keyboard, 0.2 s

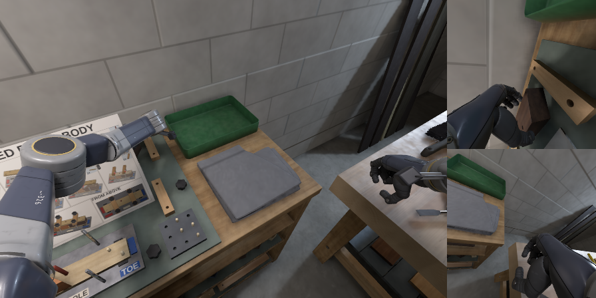R 378 441 288, 0 100 0, 0 0 100, 11, tips 18 28 106, 17 66 107, 6 43 74, -10 40 66, -22 39 59. L -378 583 561, -59 76 -28, 42 0 -91, 65, tips 15 -8 124, 21 -88 126, 4 -86 125, -12 -86 122, -26 -83 111. Base. Head 0 46. Camera 644, 0 72 69, 100 0 0

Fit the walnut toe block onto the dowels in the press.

L> f18 s1 x8 thumb 0 -4 0 index 0 2 0 middle 0 4 0 ring 0 4 0
